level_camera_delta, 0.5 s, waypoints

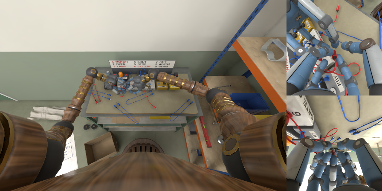R -122 768 506, -71 71 0, -50 -50 -71, 29, tips 0 -24 177, 23 0 177, 1 24 178, -25 -1 178. L -166 759 507, 75 66 -5, -4 -3 -100, 58, tips 0 39 179, 14 -2 179, 0 -39 179, -14 1 180. Base. Head 0 60. Camera 919, 0 87 50, 100 0 0

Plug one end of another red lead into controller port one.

R532470498500501500504t500497501i503500501m499502501r498501501 L500500500500500500499t500501500i485501491m500500500r516499491 B500500500 E501500
